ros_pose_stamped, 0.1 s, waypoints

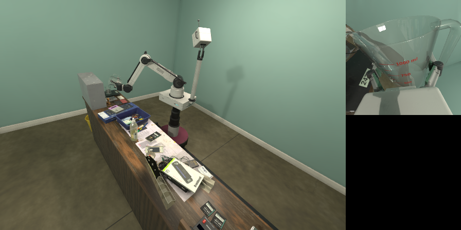R 384 -777 157, -37 -93 -9, -44 9 89, 118. Base. Camera 1403 967 902, -69 -49 -53, -63 77 10
pose: {position: {x: 0.3843, y: -0.7769, z: 0.1570}, orientation: {x: 0.675, y: -0.300, z: 0.028, w: 0.673}}
gripper: {position: 0.1176}
base: {forward: 0.0000, left: 0.0000, turn_left: 0.000}

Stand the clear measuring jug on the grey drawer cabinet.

pose: {position: {x: 0.3842, y: -0.7764, z: 0.1579}, orientation: {x: 0.674, y: -0.302, z: 0.030, w: 0.673}}
gripper: {position: 0.0864}
base: {forward: 0.0000, left: 0.0000, turn_left: -0.001}
